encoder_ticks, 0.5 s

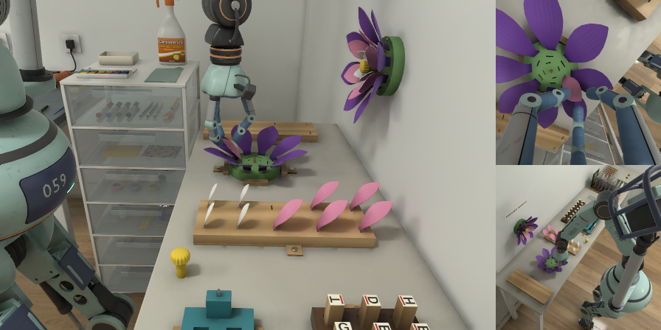R joints -24 26 124 -6 24 -159, 349 170 81, -1 1 -100, -99 -14 1, 28, tips 0 -22 146, 19 11 146, -19 11 147. Torso joints 290. Base. Camera 481 -534 365, -10 89 -44, 99 13 3
1770,2345,3453,1983,2326,243,28,0,-22,146,19,11,146,-19,11,147,290,0,0,2048

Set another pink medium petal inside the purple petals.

1811,2311,3422,2005,2383,443,32,0,-23,146,21,12,146,-21,12,147,290,0,0,2048
